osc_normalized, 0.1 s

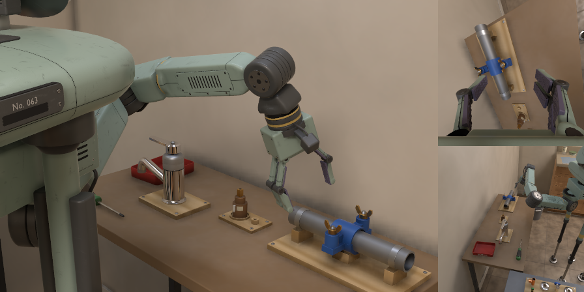R 568 -311 965, 26 -23 -94, -72 60 -35, 90. Base. Camera -465 -631 1413, 85 42 -32, 44 -90 0

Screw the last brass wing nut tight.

[-0.002, 0.001, 0.003, 0.000, 0.000, 0.000, -0.49, 0.000, 0.000, 0.000]
